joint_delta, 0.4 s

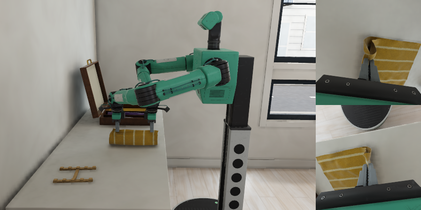R joints 85 2 -111 103 -98 79 -77, 410 67 112, -1 -15 -99, 0 99 -15, 2. L joints 77 26 -97 87 82 -69 -117, 616 66 112, 1 -15 -99, 1 -99 15, 3. Torso joints 770. Base. Camera 405 1667 686, -2 -97 -25, -100 1 2

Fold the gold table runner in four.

R467419478400508525489503 L455554513500503561437503 B500500500
